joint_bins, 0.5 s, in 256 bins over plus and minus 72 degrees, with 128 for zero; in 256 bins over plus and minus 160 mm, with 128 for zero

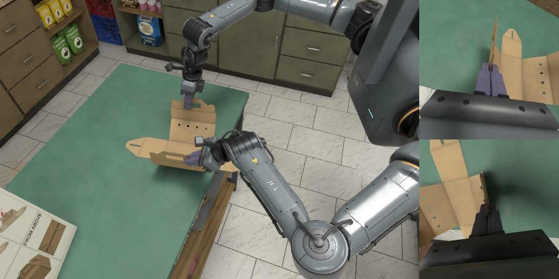R joints 96 32 -102 79 -72 4 -29, 608 -187 136, 16 10 -98, -20 -97 -13, 6. L joints 73 39 -87 110 -43 -50 -53, 589 71 140, 73 -23 -64, -19 -97 13, 6. Torso joints 424. Base. Camera 504 636 919, 2 -64 -77, -100 -1 -2

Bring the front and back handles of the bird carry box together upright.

137 106 111 116 132 140 138 0 128 110 131 122 108 116 142 0 128 128 128 128
